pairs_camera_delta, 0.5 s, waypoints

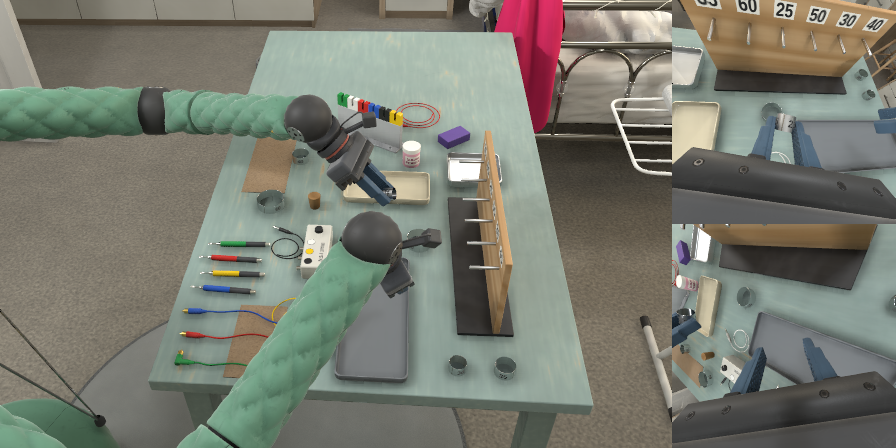R 99 86 1189, 23 29 93, 45 82 -36, 52. L 95 -58 1316, 70 65 30, -30 65 -70, 24. Base. Camera 978, -4 -74 -67

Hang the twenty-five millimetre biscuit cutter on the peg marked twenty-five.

R: position x=+72 y=+112 z=-72 rotation rx=-19.0 ry=+23.7 rz=+7.0 | L: position x=+87 y=+9 z=-13 rotation rx=+3.0 ry=-21.1 rz=+3.5 grip=-9 | base forward=+0 left=+0 turn_left=+0.0
